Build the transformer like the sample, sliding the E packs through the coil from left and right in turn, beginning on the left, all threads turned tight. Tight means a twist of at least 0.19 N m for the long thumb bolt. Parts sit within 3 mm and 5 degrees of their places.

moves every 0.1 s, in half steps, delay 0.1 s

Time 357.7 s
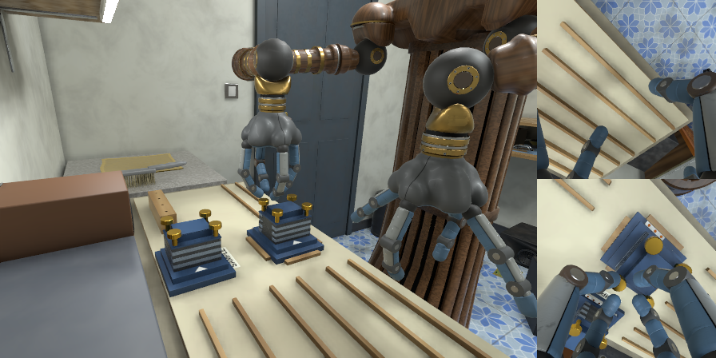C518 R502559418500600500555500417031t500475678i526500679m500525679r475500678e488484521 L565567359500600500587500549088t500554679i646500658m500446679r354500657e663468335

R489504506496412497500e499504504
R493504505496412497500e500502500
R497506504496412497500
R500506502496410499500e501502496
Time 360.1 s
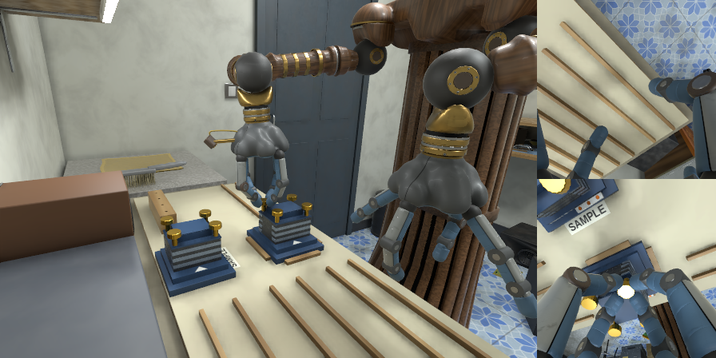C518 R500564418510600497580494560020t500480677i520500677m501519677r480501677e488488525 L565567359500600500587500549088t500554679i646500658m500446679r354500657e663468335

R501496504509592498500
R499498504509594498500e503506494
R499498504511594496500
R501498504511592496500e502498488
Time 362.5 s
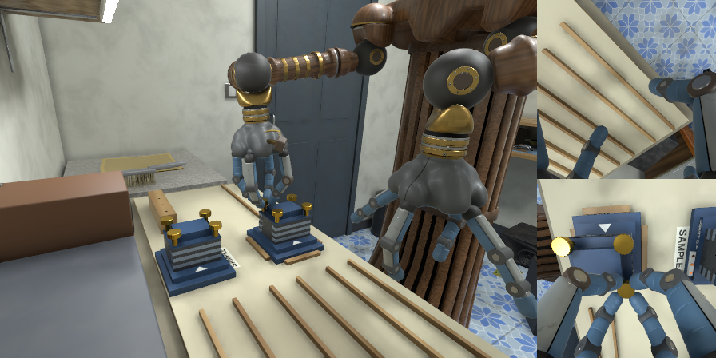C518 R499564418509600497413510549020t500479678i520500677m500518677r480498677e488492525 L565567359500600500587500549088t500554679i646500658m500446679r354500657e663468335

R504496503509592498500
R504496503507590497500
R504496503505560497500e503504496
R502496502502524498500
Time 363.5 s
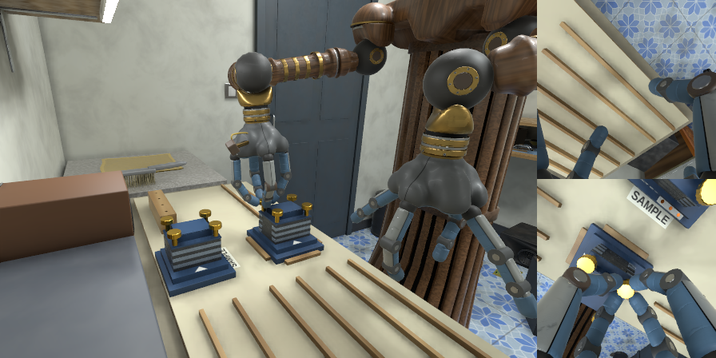C518 R500564418509600497468506594020t500479677i519500677m500519677r480499677e488493525 L565567359500600500587500549088t500554679i646500658m500446679r354500657e663468335

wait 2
R503494505498496500500t500504498i494500497m499495498r506500497
R503492505498492500500t500501500i499500500m500499500r501500500
R502492502500492500500t500499500i501500500m500501500r499500500
R502490502500486500500t500499500m500501500r498500500
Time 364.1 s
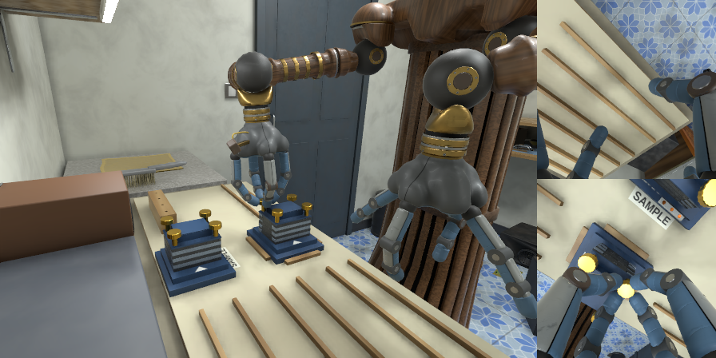C518 R500564418509600497464506593022t500478678i521500678m500520678r479498678e488492525 L565567359500600500587500549088t500554679i646500658m500446679r354500657e663468335

R502494502496456501500t500499499i500500499m500501499
R502498502491424502500e500498498
R501500504491410502500
R501498504491406502500i500499499e501496496
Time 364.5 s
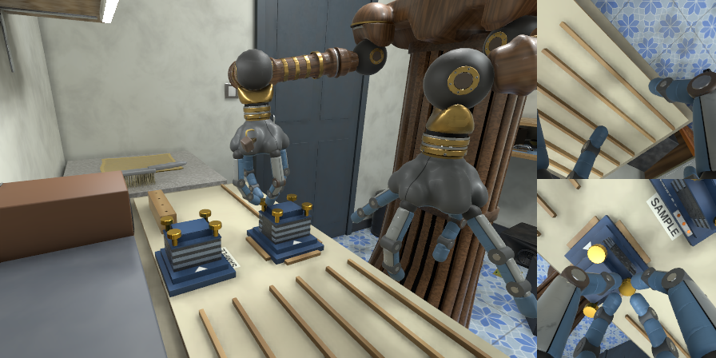C518 R500563418509600497430509571025t500477677i522501677m500521677r478498678e488492525 L565567359500600500587500549088t500554679i646500658m500446679r354500657e663468335

R502498502491406502500
R502498502491406502500e501496494
R502498502491406502500
R502498502491408502500e501496494
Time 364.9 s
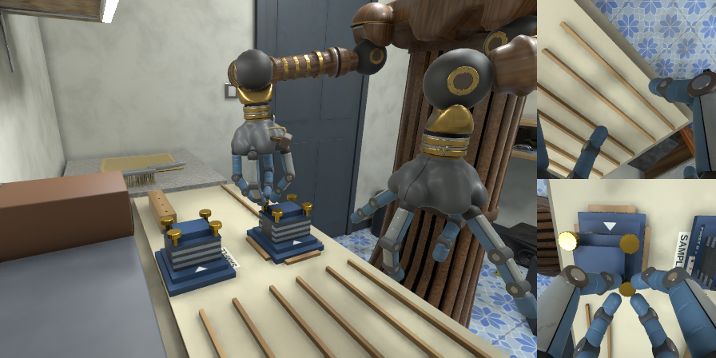C518 R500563418509600497401510506025t500477677i522500676m500522677r478498678e488491525 L565567359500600500587500549088t500554679i646500658m500446679r354500657e663468335

R502498502491408502500i500500501
R500498502491406502500e502496492
R502498502491406502500m501499500
R502498502491406502500e502496492
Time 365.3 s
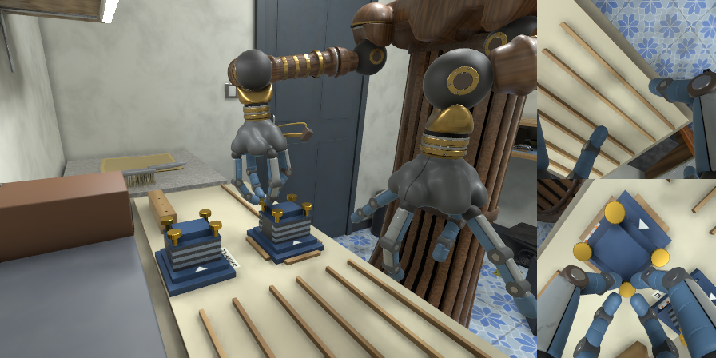C518 R500563418510600497421506439025t500477677i522500677m500522677r478498678e488490525 L565567359500600500587500549088t500554679i646500658m500446679r354500657e663468335

R502500502491406502500i501500500m500501500r499500500
R502498502491408502500e502496492
R501498504491408502500t500499501r499501500
R501498504489406502500e501500496
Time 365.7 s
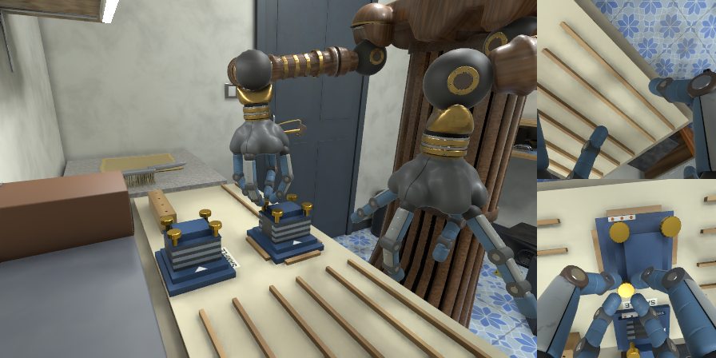C518 R500563418510600498489499401026t500477677i523500677m500522677r477499678e488489524 L565567359500600500587500549088t500554679i646500658m500446679r354500657e663468335

R502498502489406502500t500498501i502500501m500502501r498501501
R502498502491406502500e502496490
R502498502491408502500i502500501m500503501
R502498502491408502500i502500501m500502501
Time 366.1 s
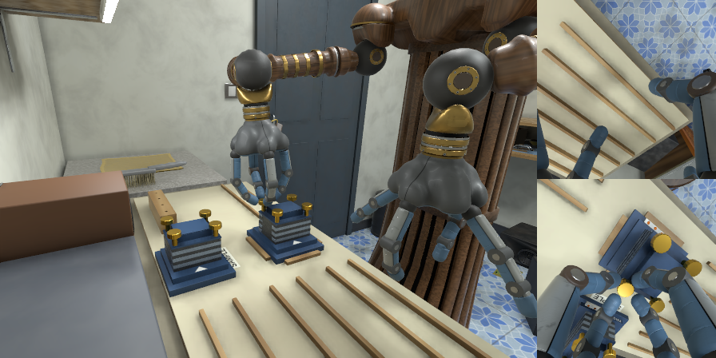C518 R500563418510599498550493414029t500475678i524500678m500524678r475499678e488488524 L565567359500600500587500549088t500554679i646500658m500446679r354500657e663468335

R500498502491406504500e502496492
R502498502489406504500
R501498504489408502500t500499500r499501500e501498496
R501498504491408502500
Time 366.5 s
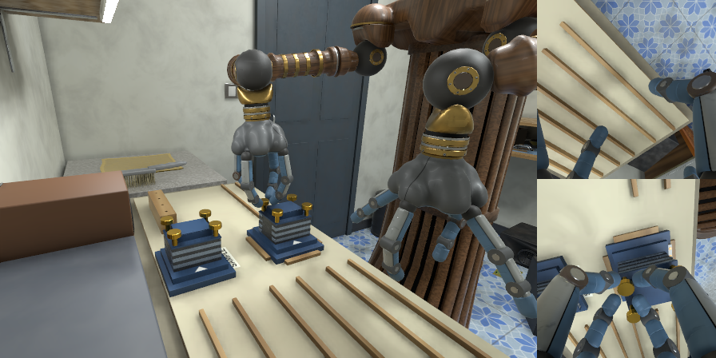C518 R500563418510599497594490469031t500475678i525500679m500526679r475500679e488488524 L565567359500600500587500549088t500554679i646500658m500446679r354500657e663468335

R500498502491406504500r499500500e502496492
R502498502491406504500
R501496504491406502500
R501498504491408502500e501498494
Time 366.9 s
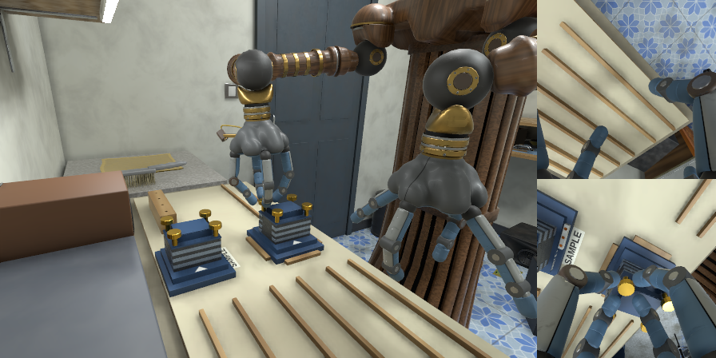C518 R500563418509600498588493547032t500474678i525500679m500526679r474500679e488488524 L565567359500600500587500549088t500554679i646500658m500446679r354500657e663468335

R500500502489408502500
R502498502489406502500e501498494
R501498504491406502500
R501498504491410502500t500501500i498500500m500499500r501500500
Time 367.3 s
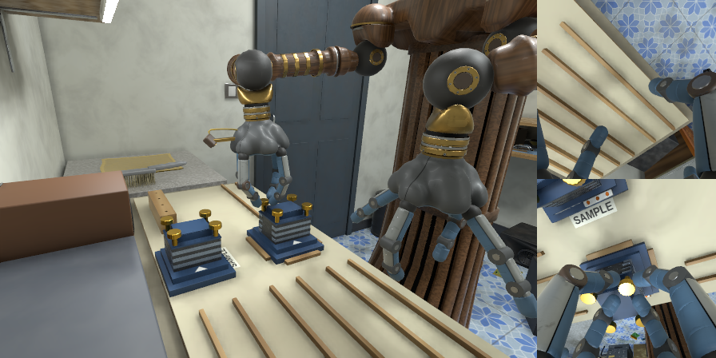C518 R500563418509600497543498590032t500474678i525500679m500526679r474500679e488487524 L565567359500600500587500549088t500554679i646500658m500446679r354500657e663468335

R502504502493440503500t500506500i493500500m500493500r507500500e502506498
R500504502496476501500t500511500i488500500m500488500r512500500
R501502504500498500500t500506501i498500500m500494500r506500500
R501502504500510500500t500501498i495500496m500496497r503500497
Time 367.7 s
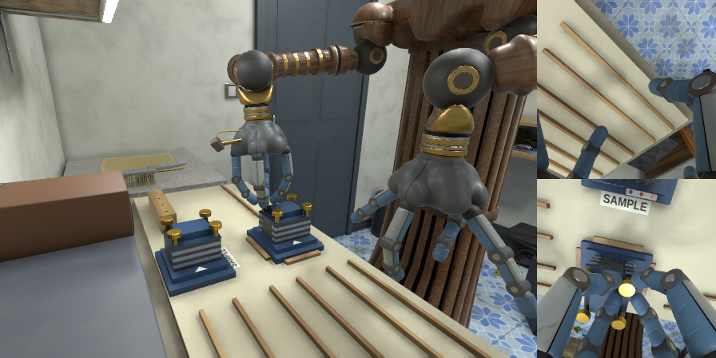C518 R500563418509600497508502600021t500480679i520500680m500520680r480500680e488487524 L565567359500600500587500549088t500554679i646500658m500446679r354500657e663468335

R502504502504538499500t500504495i489500492m500491493r508500493
R502502502507572497500t500508494i485501491m500487491r512500492e502502492
R502498502509590498500t500506496i489501494m500490494r510500494
R502498502509594498500t500507496i488501493m500489493r511500494e502500492
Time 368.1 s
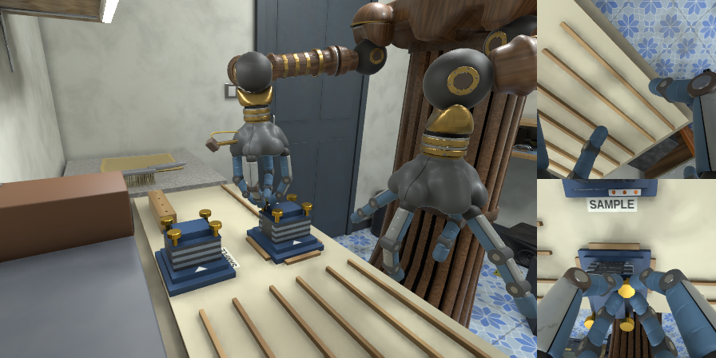C518 R500564418509600497552497585020t500480677i520499678m500519678r480500677e488488524 L565567359500600500587500549088t500554679i646500658m500446679r354500657e663468335

R501498504509594498500
R501496504509594498500t500506497
R501496504509592498500i488501494r511499494e503506496
R501498504509592498500e502496490
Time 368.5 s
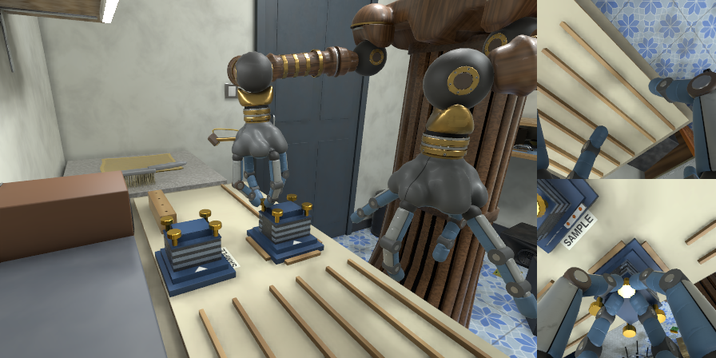C518 R500564418509600497592493538020t500480677i520499678m500520677r481500677e488489525 L565567359500600500587500549088t500554679i646500658m500446679r354500657e663468335

R501498504509594496500
R501496504509594496500
R501498504509592498500e503506494
R503498505509592498500
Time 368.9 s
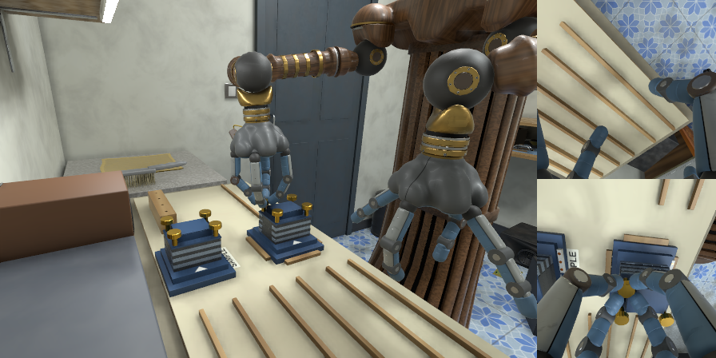C518 R500564418509600497594490468020t500480677i520499678m500520677r481500677e488489525 L565567359500600500587500549088t500554679i646500658m500446679r354500657e663468335

R503498505509592496500i487502493m499488494r510498495e502500490
R503498505509594496500
R504498503509594496500
R502498502509592496500e503506494
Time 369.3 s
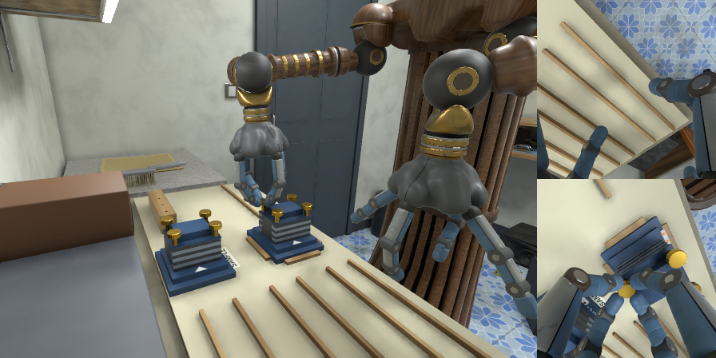C518 R500564418509600497542493409020t500480677i520500678m500520677r481500677e488490525 L565567359500600500587500549088t500554679i646500658m500446679r354500657e663468335

R501498504509592496500
R503498505509592496500e502500492
R503498505509592496500
R504498503509594498500
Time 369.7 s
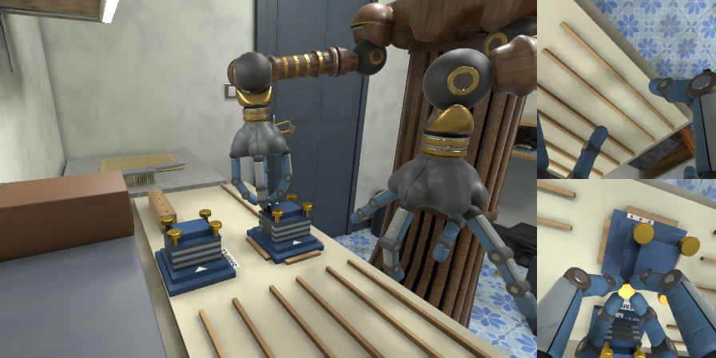C518 R500564418510599497473500404020t500480677i520500678m500520677r481500677e488490525 L565567359500600500587500549088t500554679i646500658m500446679r354500657e663468335

R504498503509594498500e503508494
R503498505509592496500
R504498503509592496500e503506496
R504498503509592496500m500489494r509499495
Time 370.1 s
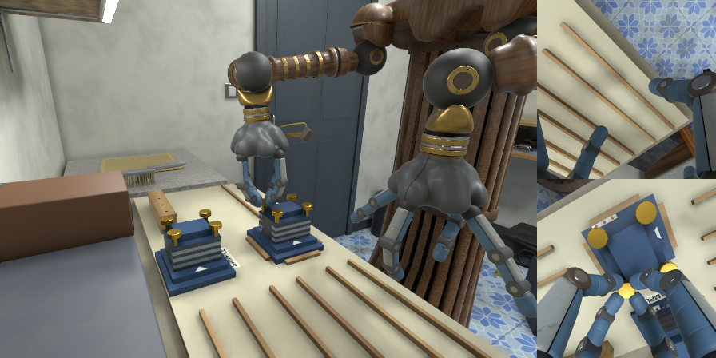C518 R500564418509600497416506446020t500480677i520500678m500519677r481500677e488491525 L565567359500600500587500549088t500554679i646500658m500446679r354500657e663468335

R504498503509592496500e503506496
R503498505509594498500i487500493
R503498505509594498500t500507496e501502494
R504498503509592498500i487501493m499490495
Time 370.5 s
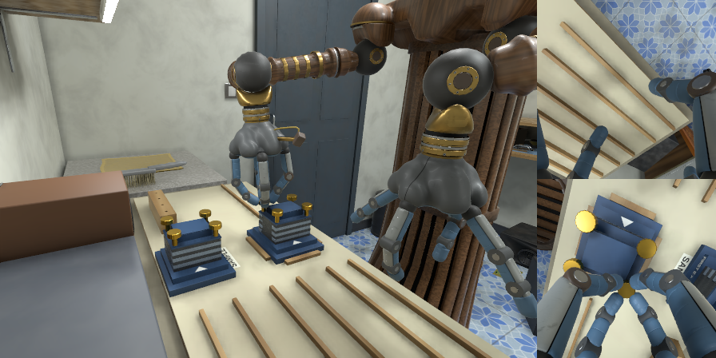C518 R500564418509600497402510514020t500480677i520500678m500519677r481500677e488492525 L565567359500600500587500549088t500554679i646500658m500446679r354500657e663468335

R504498503509592498500
R504498503507594495500e503508496
R504498503507594497500
R504498503509592498500
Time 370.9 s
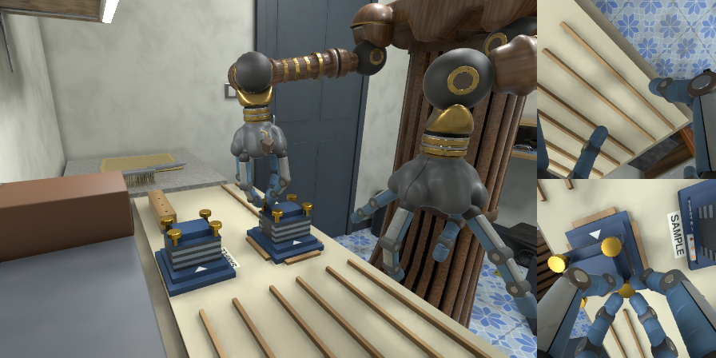C518 R500564418510599497429509570019t500480677i519500678m500519677r480500677e488493525 L565567359500600500587500549088t500554679i646500658m500446679r354500657e663468335

R504498503507568497500e503508496
R502498502502530498500
hold
hold
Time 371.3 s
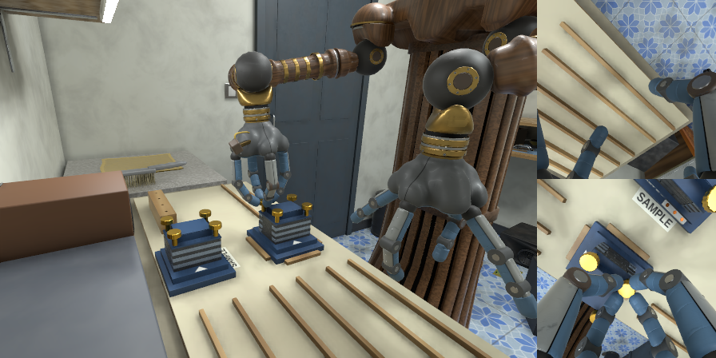C518 R500564418509600497462506592020t500480677i519500677m500519677r480500677e488494525 L565567359500600500587500549088t500554679i646500658m500446679r354500657e663468335

R504498503500496500500t500504498i493500496m500494497r505499497
R504496503500492500500t500501499i498500499m500498499r502500499
R504494503498492500500t500499500i501500500m500501500r499500500
R502492502498486500500t500499500i501500500m500501500r499500500
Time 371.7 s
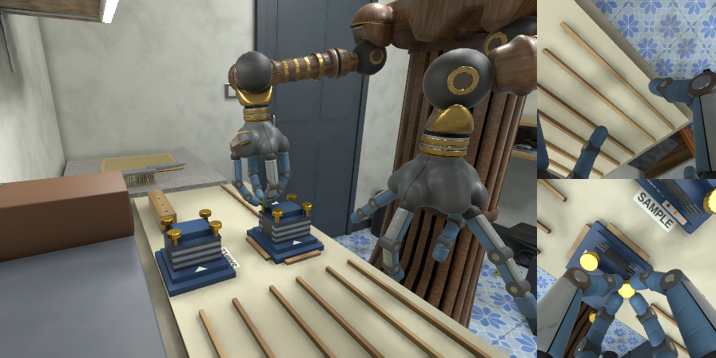C518 R500564418509600497459506591021t500480677i520500678m500520678r480499677e488494525 L565567359500600500587500549088t500554679i646500658m500446679r354500657e663468335

R501494504496456501500t500498500i501499500m500501500r498500500e501496496
R501496504493424503500
R502498502491410502500i500499499m500500499e501496496
R502500502491408502500
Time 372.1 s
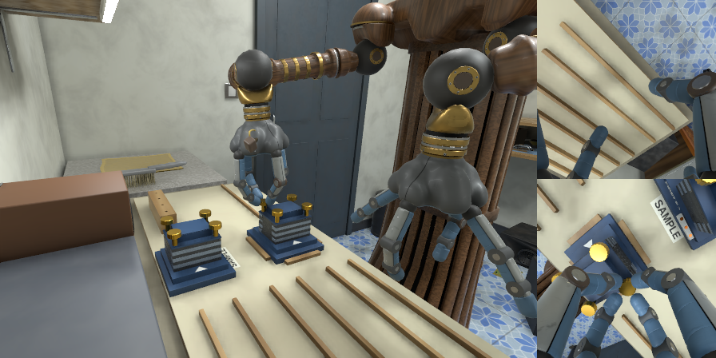C518 R500563418509600497426509566024t500478677i522500678m500522678r478499677e488493525 L565567359500600500587500549088t500554679i646500658m500446679r354500657e663468335

R500500502491408502500i499500499e501496494
R502500502491406502500
R502498502489406502500e500496498
R502498502489408502500
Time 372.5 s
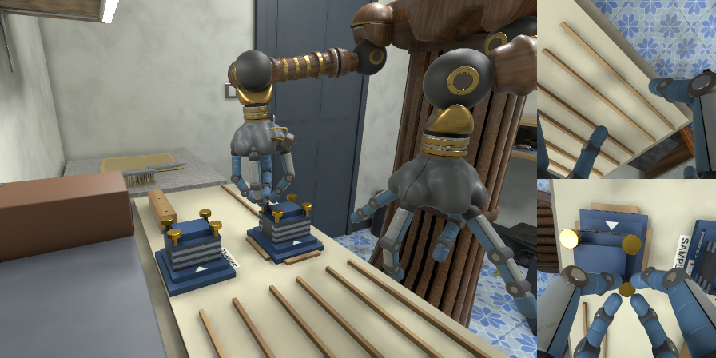C518 R500563418510599497400510501025t500478677i522500677m499522677r478499677e488492525 L565567359500600500587500549088t500554679i646500658m500446679r354500657e663468335

R501498504491408502500t500501500e501496496
R501500504491408502500
R502498502491408502500e501496494
R502498502491408502500
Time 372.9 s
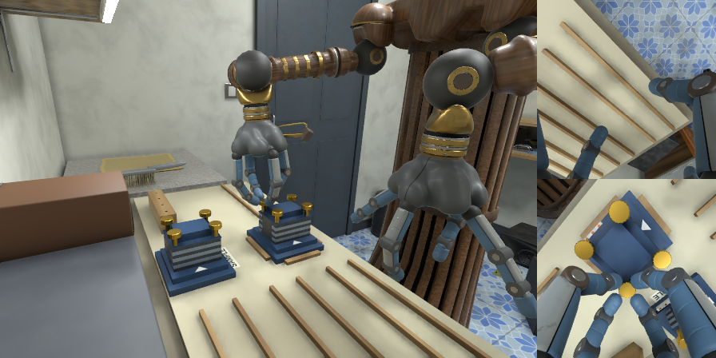C518 R500563418510599497424506435024t500479677i522500677m499522677r478499677e488491525 L565567359500600500587500549088t500554679i646500658m500446679r354500657e663468335

R502498502491408502500e502494492
R502498502491408502500
R502498502491408504500m501499500e502496492
R502498502491408504500
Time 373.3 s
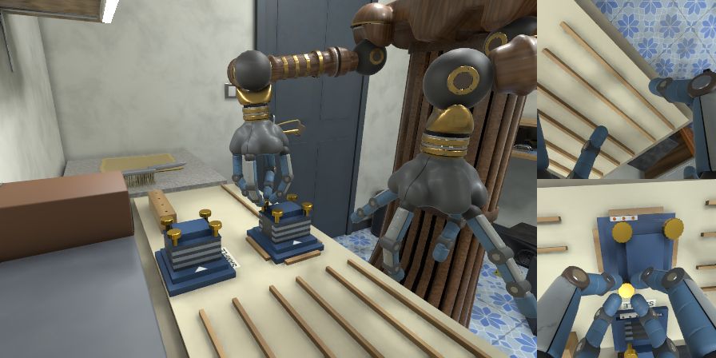C518 R500563418510599498484499401024t500479677i522500677m499522677r477499677e488490524 L565567359500600500587500549088t500554679i646500658m500446679r354500657e663468335

R502498502491408502500e502494492
R501500504491408502500
R501498504491408502500
R502498502491408502500m500501500e502498492
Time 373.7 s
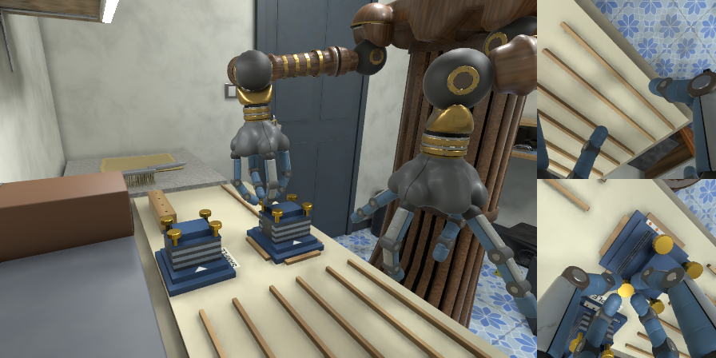C518 R500563418510600498552493415023t500479677i522500677m500521677r477499677e488489524 L565567359500600500587500549088t500554679i646500658m500446679r354500657e663468335

R502498502489408502500
R502498502489408502500e501498496
R502498502491408502500
R502498502491408504500
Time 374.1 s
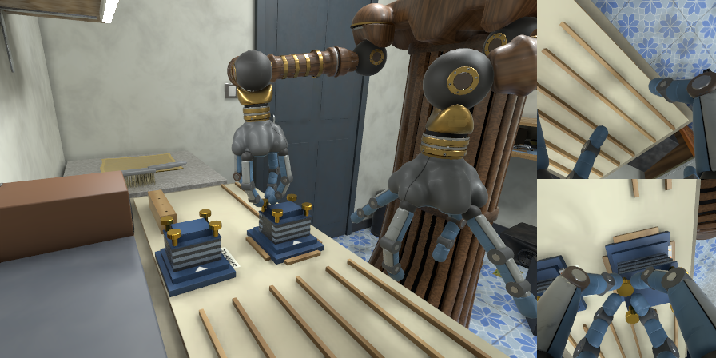C518 R500563418510599498595490470024t500478677i522500677m500522677r477499677e488488524 L565567359500600500587500549088t500554679i646500658m500446679r354500657e663468335

R502498502491408502500e501496494
R502498502491408502500
R502498502489408502500
R501498504489406502500e500498498
